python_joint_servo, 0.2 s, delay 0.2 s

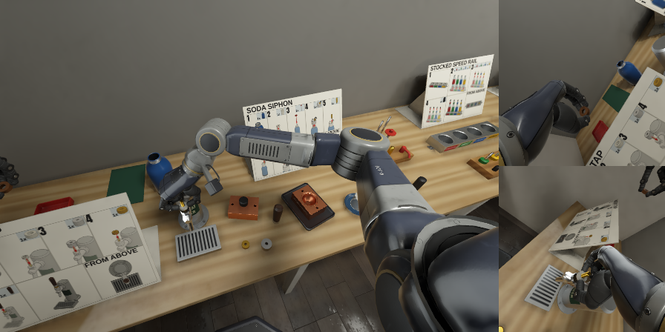R joints 21 74 -87 84 93 -60 -34, 452 55 209, 0 0 -100, -1 100 0, 9, tips 17 29 106, 18 62 108, 6 45 64, -10 42 58, -22 41 52. L joints 68 55 -39 109 59 -89 -19, 492 364 377, 32 12 -94, -89 39 -25, 14, tips 14 -31 124, 24 -61 125, 6 -60 125, -10 -43 56, -22 -42 51. Torso joints 668. Base. Head -17 49. Camera 109 -22 726, 63 -20 -75, -30 -95 0
right.servo_j([0.367, 1.291, -1.511, 1.462, 1.625, -1.041, -0.593])
right.gripper.move(0.009)
right.move_thumb(0.017, 0.029, 0.106)
right.move_index(0.018, 0.062, 0.108)
right.move_middle(0.006, 0.045, 0.064)
right.move_ring(-0.010, 0.042, 0.058)
right.move_little(-0.022, 0.041, 0.052)
left.servo_j([1.187, 0.962, -0.672, 1.907, 1.033, -1.561, -0.323])
left.gripper.move(0.014)
left.move_thumb(0.014, -0.031, 0.124)
left.move_index(0.024, -0.061, 0.125)
left.move_middle(0.006, -0.060, 0.125)
left.move_ring(-0.010, -0.043, 0.056)
left.move_little(-0.022, -0.042, 0.051)
torso.move(0.668)
base.move(0.000, 0.000, 0.000)
head.move(-0.302, 0.849)

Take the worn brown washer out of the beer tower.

right.servo_j([0.365, 1.268, -1.522, 1.451, 1.611, -1.028, -0.606])
right.gripper.move(0.005)
right.move_thumb(0.018, 0.031, 0.105)
right.move_index(0.019, 0.057, 0.106)
right.move_little(-0.021, 0.041, 0.052)
left.servo_j([1.186, 0.963, -0.673, 1.905, 1.033, -1.560, -0.323])
left.gripper.move(0.000)
left.move_thumb(0.015, -0.041, 0.121)
left.move_index(0.023, -0.056, 0.123)
left.move_middle(0.005, -0.055, 0.123)
left.move_ring(-0.011, -0.043, 0.055)
left.move_little(-0.021, -0.041, 0.052)
head.move(-0.299, 0.848)
